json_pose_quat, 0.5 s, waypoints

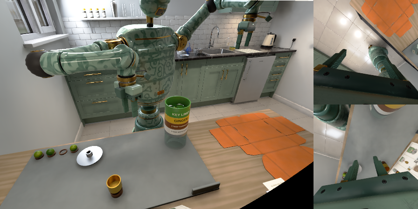R 341 -334 1048, 2 -4 -100, 99 15 1, 44. L 424 392 1232, 0 0 -100, 0 -100 0, 110. Base. Camera 781 -557 1366, -66 55 -51, 64 77 -2
{"right": {"position": [0.341, -0.334, 1.048], "rotation": [0.019, 0.653, 0.757, -0.007], "gripper": 0.044}, "left": {"position": [0.424, 0.392, 1.232], "rotation": [0.001, -1.000, 0.000, -0.001], "gripper": 0.110}, "base": [0.000, 0.000, 0.000]}

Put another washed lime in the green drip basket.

{"right": {"position": [0.232, -0.476, 0.986], "rotation": [-0.023, 0.714, 0.699, 0.031]}}
